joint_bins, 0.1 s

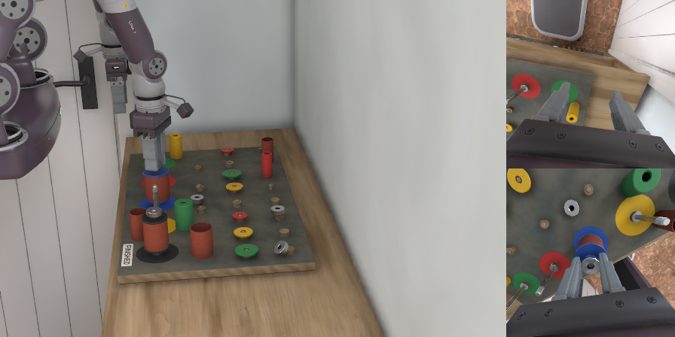R joints -32 22 34 102 0 23 -125, 354 -2 122, 0 0 -100, -38 -92 0, 29. L joints 27 3 32 131 -1 14 -26, 266 295 162, 0 1 -100, -1 100 1, 66. Torso joints 797. Base. Camera 428 -1650 798, 8 92 -39, 100 -10 -2

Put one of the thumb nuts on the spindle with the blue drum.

128 128 128 128 128 128 173 62 128 128 128 128 128 128 128 178 128 128 128 128
